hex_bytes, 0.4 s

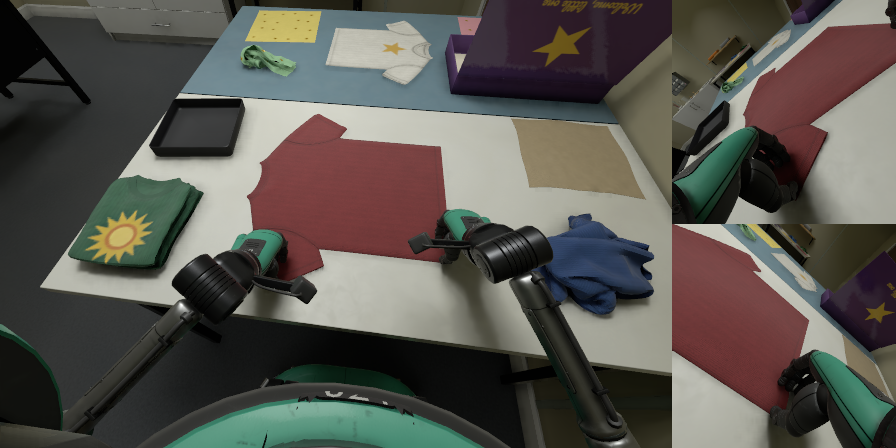R 205 501 264, 1 100 3, 12 -3 99, 29, tips 15 25 124, 21 68 125, 4 69 125, -12 69 122, -28 71 109. L -117 501 222, 0 100 4, -12 4 -99, 28, tips 15 -25 124, 21 -69 125, 4 -69 125, -12 -69 122, -28 -72 109. Base. Head 6 51. Camera 1297, -1 84 54, 100 1 0

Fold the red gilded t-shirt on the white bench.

80681C7CF800800800FFF82297D7747F372C7BE80078D7D08007E58017FF7EC8008007D67E8800800800CC97FC7C57F380083380480084E7FE80084C8007FC84F7FA800800800800800
